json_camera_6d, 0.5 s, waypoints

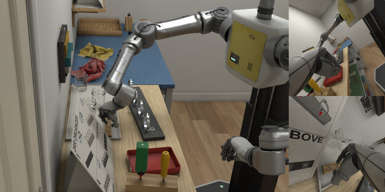R -162 134 1712, 6 82 58, -79 -31 52, 12, tips 16 29 122, 18 69 123, 7 47 80, -11 44 71. L 308 220 1306, -23 57 79, 30 81 -50, 0, tips 19 -53 132, 24 -61 136, 6 -49 132, -11 -55 131. Camera 968, 6 -89 -46
{"right": {"position": [-0.162, 0.134, 1.712], "rotation": [-0.607, 0.486, -0.628, -0.792, -0.315, 0.522], "gripper": 0.012, "thumb": [0.016, 0.029, 0.122], "index": [0.018, 0.069, 0.123], "middle": [0.007, 0.047, 0.080], "ring": [-0.011, 0.044, 0.071]}, "left": {"position": [0.308, 0.220, 1.306], "rotation": [0.926, -0.121, 0.358, 0.300, 0.812, -0.501], "gripper": 0.000, "thumb": [0.019, -0.053, 0.132], "index": [0.024, -0.061, 0.136], "middle": [0.006, -0.049, 0.132], "ring": [-0.011, -0.055, 0.131]}}

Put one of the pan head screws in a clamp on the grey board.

{"right": {"position": [-0.164, 0.136, 1.713], "rotation": [-0.612, 0.479, -0.629, -0.789, -0.320, 0.524], "gripper": 0.010, "thumb": [0.016, 0.032, 0.122], "index": [0.017, 0.069, 0.123], "middle": [0.007, 0.047, 0.079], "ring": [-0.011, 0.044, 0.072]}, "left": {"position": [0.309, 0.220, 1.306], "rotation": [0.926, -0.121, 0.358, 0.300, 0.811, -0.502], "gripper": 0.000, "thumb": [0.021, -0.074, 0.121], "index": [0.021, -0.042, 0.128], "middle": [0.006, -0.047, 0.131], "ring": [-0.011, -0.055, 0.131]}}
